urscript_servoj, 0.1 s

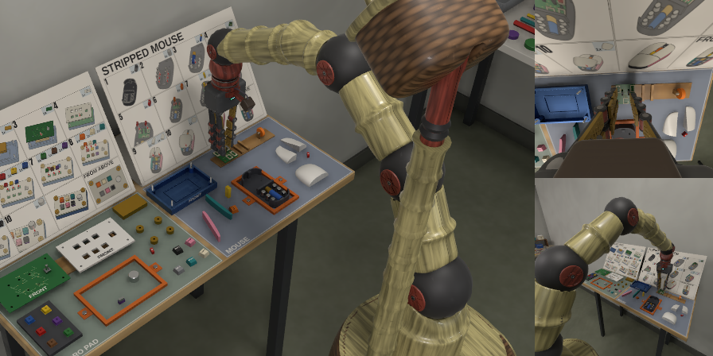R joints -2 30 19 71 -1 60 -8, 724 23 53, 0 -1 -100, 18 -98 1, 24. Torso joints 46. Base. Camera -556 874 1327, 59 -46 -67, -57 -82 6
servoj([-0.0359, 0.5297, 0.3288, 1.2341, -0.0098, 1.0431, -0.1362])
rq_move(208)
set_torso([0.046])
set_base([0.000, 0.000, 0.0000])

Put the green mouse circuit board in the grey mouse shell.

servoj([-0.0306, 0.5306, 0.3309, 1.2350, -0.0016, 1.0367, -0.1367])
